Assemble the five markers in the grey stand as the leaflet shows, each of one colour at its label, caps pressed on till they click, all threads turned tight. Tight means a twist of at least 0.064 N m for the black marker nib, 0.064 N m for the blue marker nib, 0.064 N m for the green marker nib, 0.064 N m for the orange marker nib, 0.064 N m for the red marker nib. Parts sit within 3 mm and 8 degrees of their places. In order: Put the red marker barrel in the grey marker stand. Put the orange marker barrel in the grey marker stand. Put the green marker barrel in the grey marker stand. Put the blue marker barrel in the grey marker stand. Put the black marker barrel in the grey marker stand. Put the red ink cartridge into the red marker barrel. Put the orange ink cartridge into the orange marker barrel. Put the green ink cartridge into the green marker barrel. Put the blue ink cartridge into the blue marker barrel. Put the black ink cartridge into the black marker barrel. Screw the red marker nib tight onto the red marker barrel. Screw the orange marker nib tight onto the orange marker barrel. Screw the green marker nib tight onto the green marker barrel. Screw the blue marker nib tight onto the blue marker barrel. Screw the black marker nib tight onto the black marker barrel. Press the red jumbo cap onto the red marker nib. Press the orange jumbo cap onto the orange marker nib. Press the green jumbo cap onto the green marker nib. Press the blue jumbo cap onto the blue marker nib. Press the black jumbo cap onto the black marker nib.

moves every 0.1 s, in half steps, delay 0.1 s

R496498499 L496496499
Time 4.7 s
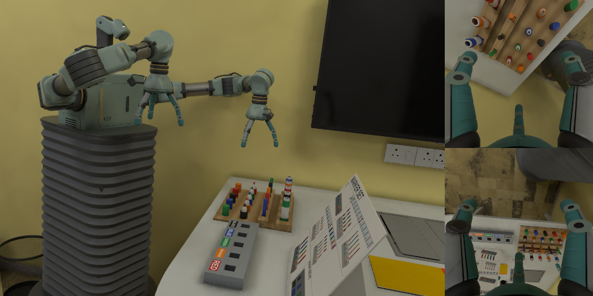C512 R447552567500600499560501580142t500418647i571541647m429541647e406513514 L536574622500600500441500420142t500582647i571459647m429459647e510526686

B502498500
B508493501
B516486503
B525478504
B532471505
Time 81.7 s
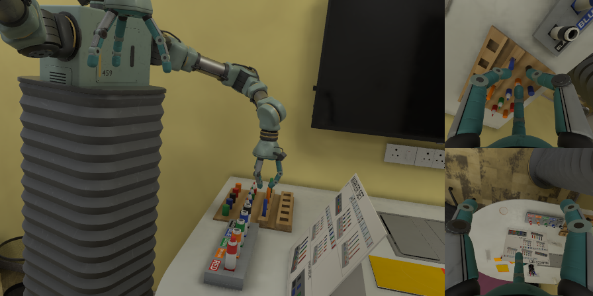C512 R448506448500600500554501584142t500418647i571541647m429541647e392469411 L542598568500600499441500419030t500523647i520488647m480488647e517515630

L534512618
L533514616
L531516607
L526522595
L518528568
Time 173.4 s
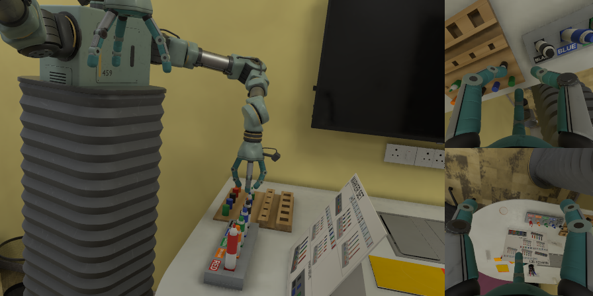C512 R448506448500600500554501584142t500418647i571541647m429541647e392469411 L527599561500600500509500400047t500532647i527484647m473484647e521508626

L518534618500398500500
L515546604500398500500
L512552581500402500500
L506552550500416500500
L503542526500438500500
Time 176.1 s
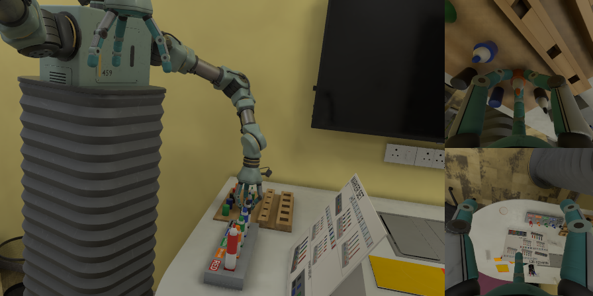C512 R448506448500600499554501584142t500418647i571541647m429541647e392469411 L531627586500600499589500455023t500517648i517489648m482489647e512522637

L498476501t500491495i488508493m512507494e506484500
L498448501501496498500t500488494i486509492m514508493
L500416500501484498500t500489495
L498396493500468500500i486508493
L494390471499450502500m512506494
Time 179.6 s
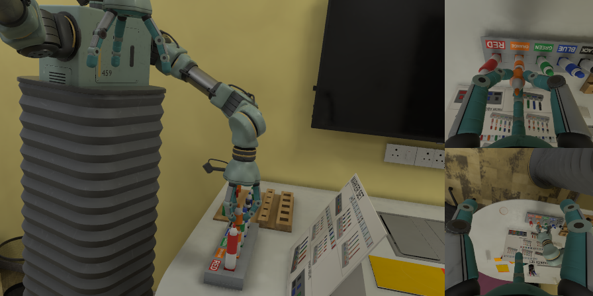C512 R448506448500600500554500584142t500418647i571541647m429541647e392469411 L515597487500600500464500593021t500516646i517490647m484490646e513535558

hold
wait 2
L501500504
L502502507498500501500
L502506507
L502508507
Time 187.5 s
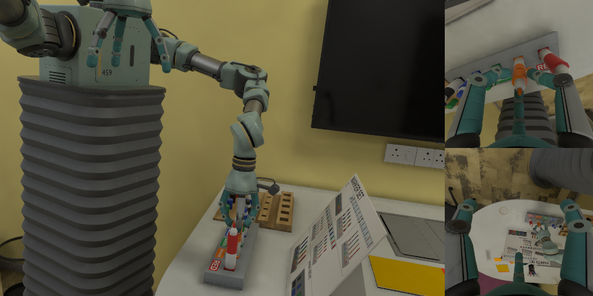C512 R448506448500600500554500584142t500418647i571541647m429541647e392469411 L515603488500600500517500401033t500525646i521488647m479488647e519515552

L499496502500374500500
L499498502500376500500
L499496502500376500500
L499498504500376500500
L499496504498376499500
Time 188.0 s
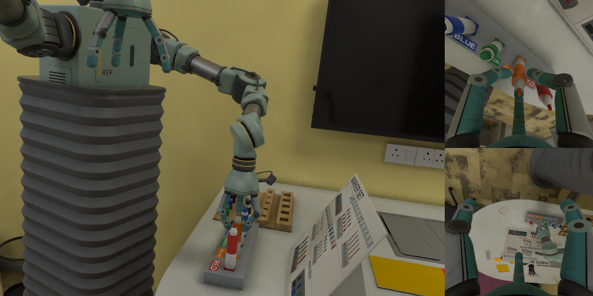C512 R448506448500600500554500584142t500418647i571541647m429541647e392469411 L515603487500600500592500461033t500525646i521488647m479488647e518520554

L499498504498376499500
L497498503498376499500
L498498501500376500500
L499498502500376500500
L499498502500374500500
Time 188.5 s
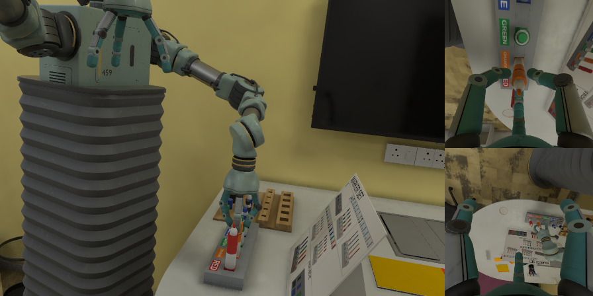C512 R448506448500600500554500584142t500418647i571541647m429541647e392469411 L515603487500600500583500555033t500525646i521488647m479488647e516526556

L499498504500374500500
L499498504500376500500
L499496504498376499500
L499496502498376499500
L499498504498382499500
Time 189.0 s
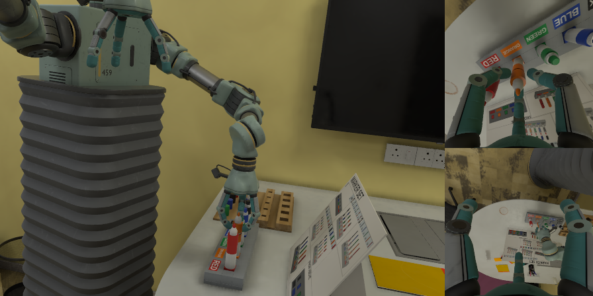C512 R448506448500600500554500584142t500418647i571541647m429541647e392469411 L515603488500600500499500600033t500525646i521488647m479488647e514533558

L499498502500420500500
L498498501500462500500
hold
hold
hold
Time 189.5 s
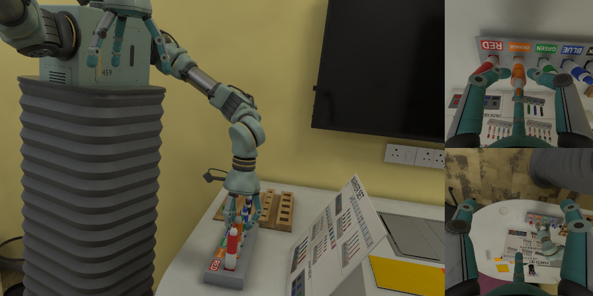C512 R448506448500600500554500584142t500418647i571541647m429541647e392469411 L515603487500600500464500593033t500525646i521488647m479488647e512536558

L499498504500504500500t500496500i495502500m505503499
L499496504500506500500
L501496504500508500500t500496500i495502500m505503500
L499496504500514500500t500496500i495503500m504502500
L499498504500544500500t500496500i499500499m500499500
L499498502500578500500t500498500i500500499
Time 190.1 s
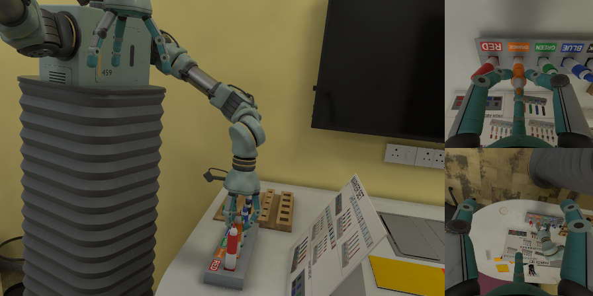C512 R448506448500600500554500584142t500418647i571541647m429541647e392469411 L515603488500600500471500596023t500520647i517490647m483491647e513535558

L499498502500606500500t500497499i494504497m507503497
L499498502500618500500t500494497i488508494m513507494
L499498504500624500500t500491495i484510492m517509492
L499498504500624500500
L499498504500624500500m515507493
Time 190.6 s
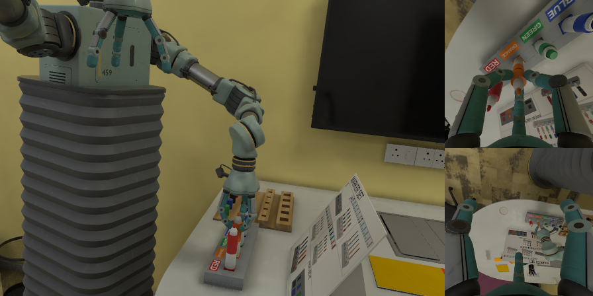C512 R448506448500600500554500584142t500418647i571541647m429541647e392469411 L515603487500600500554500584021t500518646i516491646m484492646e516528556

L499498504500624500500t500491496m515506493
L499498504500626500500
L499498504500626500500
L499498502500624500500
L499498502500624500500
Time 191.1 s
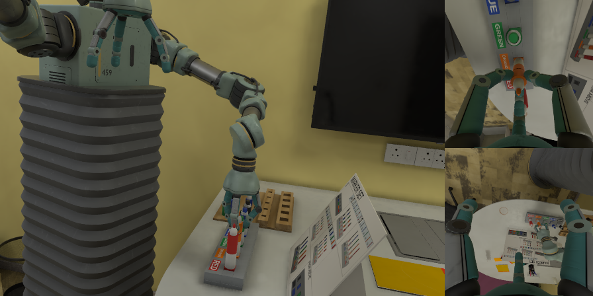C512 R448506448500600500554500584142t500418647i571541647m429541647e392469411 L515604488500600500600500501021t500518646i516491646m484492646e518522555

L499498502500624500500
L499498504500626500500
L499498504500626500500
L499498504500626500500
L499498504500624500500
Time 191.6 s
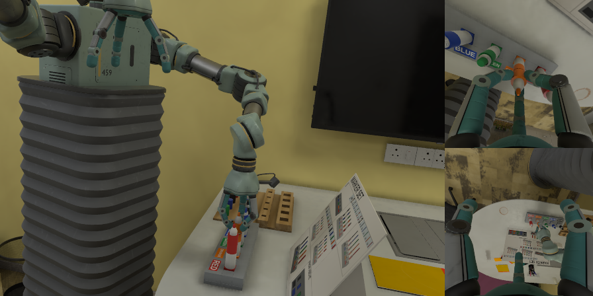C512 R448506448500600500554500584142t500418647i571541647m429541647e392469411 L515604487500600500555500416021t500518646i516491646m484492646e518516552

L499498504500624500500
L499498504500624500500
L499498502500626500500
L499498502500626500500
L499498502500626500500m515505493
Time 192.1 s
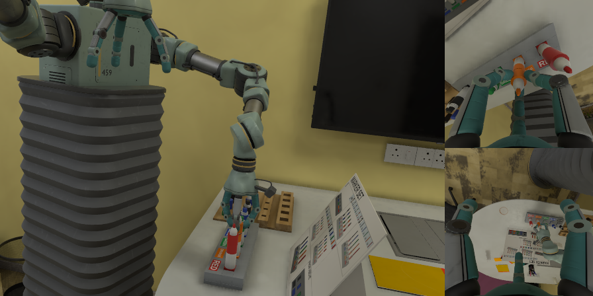C512 R448506448500600500554500584142t500418647i571541647m429541647e392469411 L515604487500600500460500408021t500518646i516491646m484492646e518512550

L499498504500624500500
L499498504500624500500
L499498504500624500500
L499498504500626500500
L499498504500626500500
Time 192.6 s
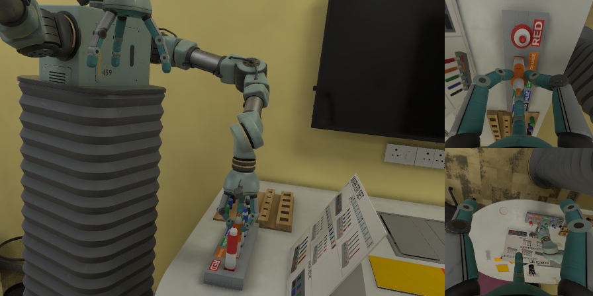C512 R448506448500600500554500584142t500418647i571541647m429541647e392469411 L515604487500600500401500483021t500518646i516491646m484492646e518508548

L499498504500626500500
L499498504500624500500
L499498504500624500500
L499498504500624500500i485507493m515505493
L499498502500618500500
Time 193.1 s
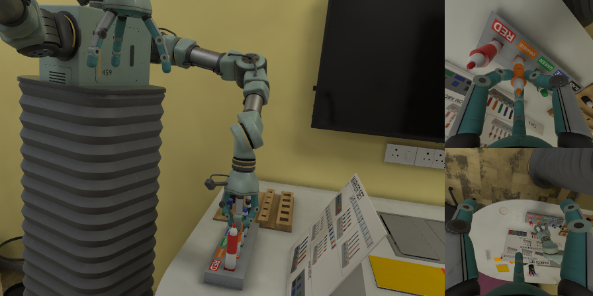C512 R448506448500600500554500584142t500418647i571541647m429541647e392469411 L515604488501600500432501574021t500518646i516491646m484492646e518505546

L499498502500582500500
hold
L497498503500510500500
hold
hold
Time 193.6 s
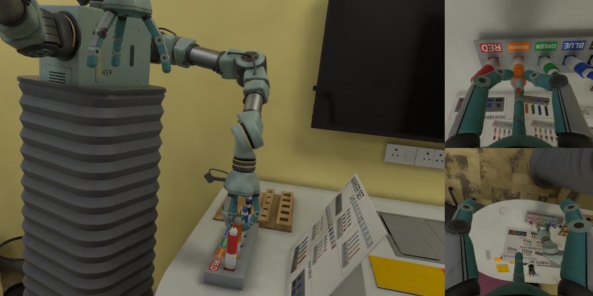C512 R448506448500600500554500584142t500418647i571541647m429541647e392469411 L515604487500600500472500596021t500518646i516490646m484492646e517504546

hold
hold
L499498504500496500500t500495498i492504497m508502497
L499498504500494500500t500499500i499500500m501500500
L499498504500492500500t500502500i501499500m499499500
L499498504500486500500t500503500i502499500m498499500
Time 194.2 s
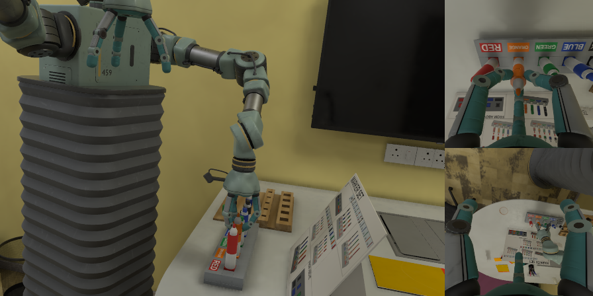C512 R448506448500600500554500584142t500418647i571541647m429541647e392469411 L515604487500600500469500595023t500519646i518490647m483491647e517504546

L499498504500456500500t500504500i503498500m497499500
L499496502500422500500t500503500
L499496502500396500500t500501500e500518506
L499496504500384500500t500501500m498498500
L499496504500378500500
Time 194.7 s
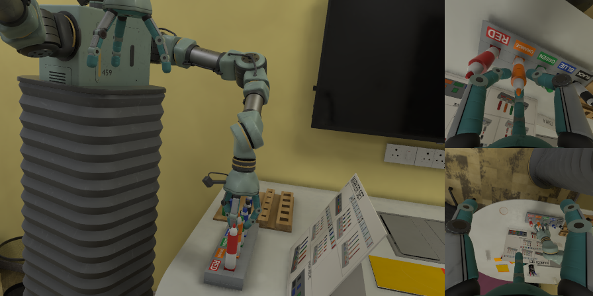C512 R448506448500600500554500584142t500418647i571541647m429541647e392469411 L515604487500600500421500561030t500523646i520488647m480489647e518506547

L499496504500376500500i501500500
L499496502498376499500t500501501
L501496504498376499500
L499496504498376499500
L499498504500376500500
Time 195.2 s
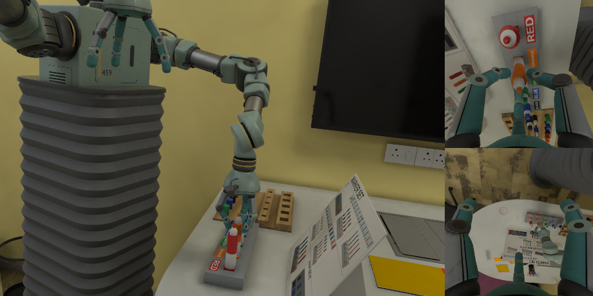C512 R448506448500600500554500584142t500418647i571541647m429541647e392469411 L516603488500600500405500468032t500524647i521488647m479488647e518509549

L497498503500376500500
L499498504500376500500
L499496504500376500500
L499498504500376500500
L499496502498376499500
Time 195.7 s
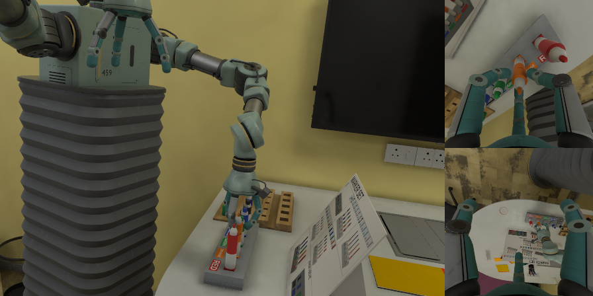C512 R448506448500600500554500584142t500418647i571541647m429541647e392469411 L516603488500600500475500403032t500524647i521488647m479488647e519513551

L497498503498376499500
L497498503500376500500
L499498502500376500500
L499498502500376500500
L499498504500376500500
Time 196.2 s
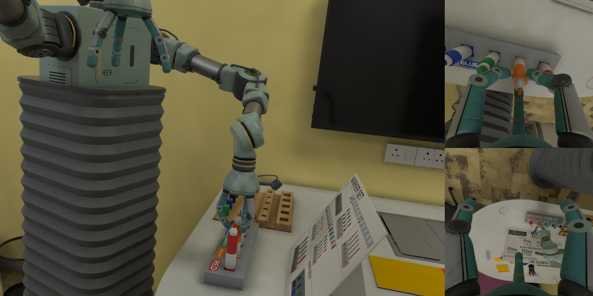C512 R448506448500600500554500584142t500418647i571541647m429541647e392469411 L515604487500600500567500426032t500524647i521488647m479488647e518518553

L499496504500376500500
L499496504500376500500
L499496502500376500500e491534508
L499498504500376500500
L499498502500376500500
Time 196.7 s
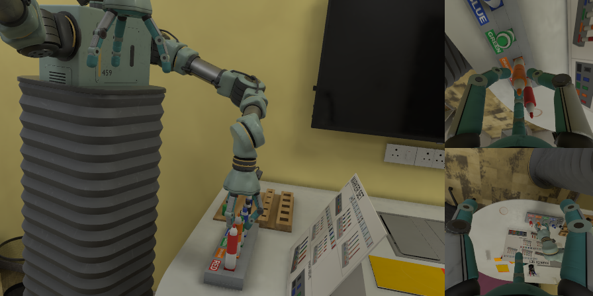C512 R448506448500600500554500584142t500418647i571541647m429541647e392469411 L515604488500600500599500515032t500524647i521488647m479488647e517524555

L499498502498376499500
L498498501498376499500
L499498504500376500500
L499498504500376500500
L499498504500376500500
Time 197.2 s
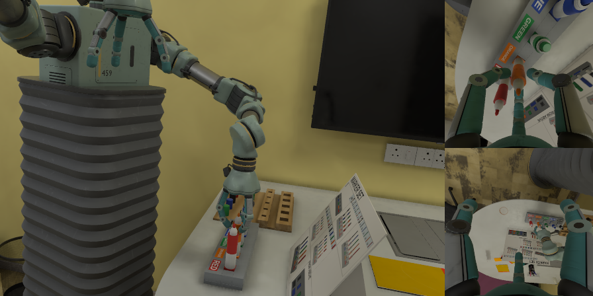C512 R448506448500600500554500584142t500418647i571541647m429541647e392469411 L516604488500600500542500591032t500524647i521488647m479488647e515531557

L498498501500376500500
L497496503500384500500
L499496502500420500500
L499498504500462500500
L499498502
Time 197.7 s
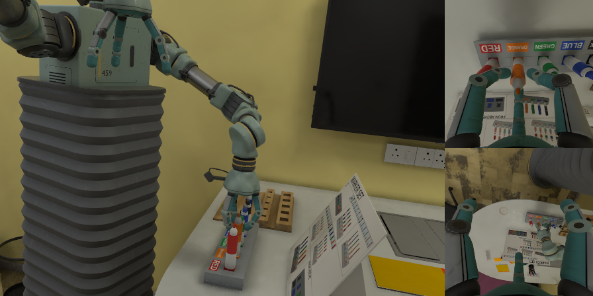C512 R448506448500600500554500584142t500418647i571541647m429541647e392469411 L515603488500600500469500595032t500524647i521488647m479488647e513536558

hold
hold
L499496504500502500500t500494500i495503500m505503500
L499496504500506500500
L499498504500508500500t500494500i494503500
L499498502498514499500t500494499i494503499m505503499
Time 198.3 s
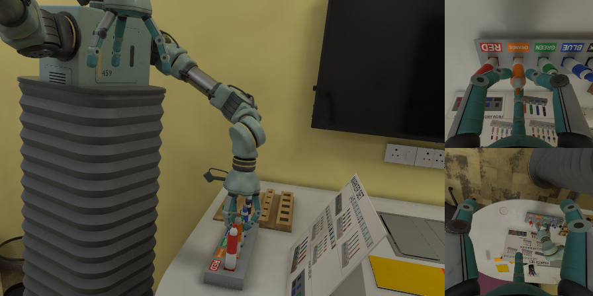C512 R448506448500600500554500584142t500418647i571541647m429541647e392469411 L515603488500600500470500596024t500519647i518490647m482490647e513536558

L499498502498544499500t500497499i496502498m503502499
L499498504500578500500t500494497i491505495m509505496
L499498504500606500500t500490495i487509492m514507493
L499498502500616500500t500489495i485510492m516508492
L499498502500622500500
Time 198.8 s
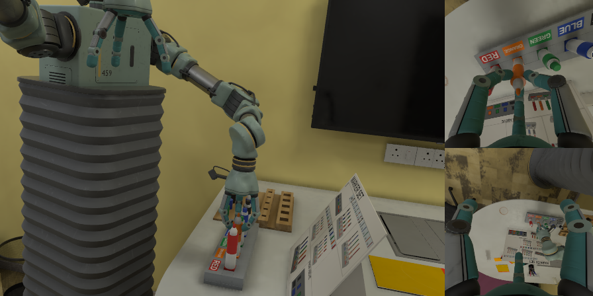C512 R448506448500600500554500584142t500418647i571541647m429541647e392469411 L515604488500600500521500598021t500517647i516490647m483491647e515531557

L499498504500624500500m515507492
L499498504500624500500
L499498504500624500500
L499498504500624500500
L499498504500624500500
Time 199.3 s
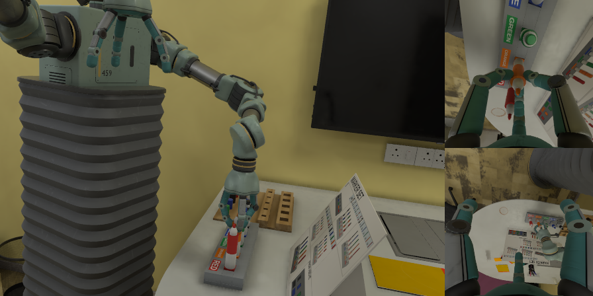C512 R448506448500600500554500584142t500418647i571541647m429541647e392469411 L515604488500600500593500536020t500517647i517491647m484492646e517525555

L499498504500624500500
L499498504500624500500m515506493
L497498503500624500500
L498498501500624500500
L499498504500624500500
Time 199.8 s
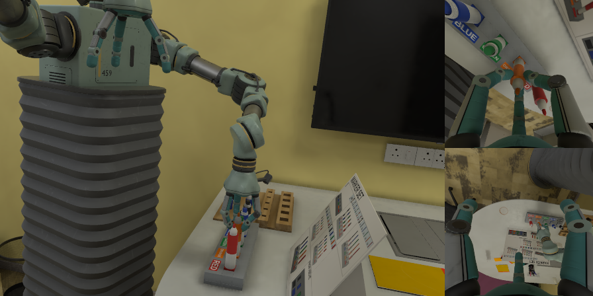C512 R448506448500600500554500584142t500418647i571541647m429541647e392469411 L515604488500600500582500442020t500517646i517491647m484491646e518519553

L501498504500624500500
L499498504500624500500
L499498502500624500500
L499498504500624500500
L499498504500624500500
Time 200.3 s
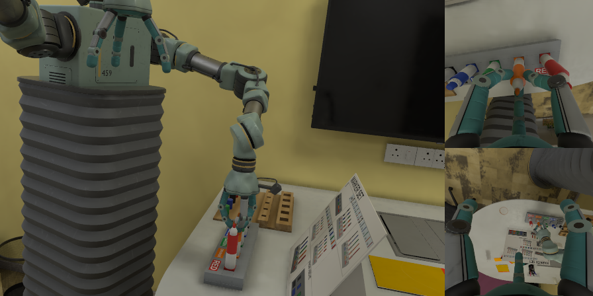C512 R448506448500600500554500584142t500418647i571541647m429541647e392469411 L515604488500600500497500400020t500517646i517491647m484491646e518513551

L499498504500624500500
L499498502500624500500
L499498504500624500500
L499498504500624500500
L499498504500624500500
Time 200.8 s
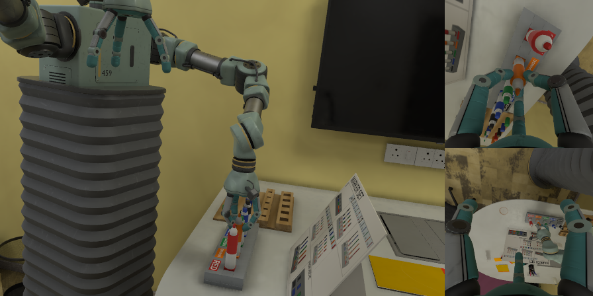C512 R448506448500600500554500584142t500418647i571541647m429541647e392469411 L515604488500600500415500448020t500517646i517491647m484491646e518509549

L499498502500624500500
L499498502500624500500
L499498504500624500500
L501498504500624500500
L499498504500624500500
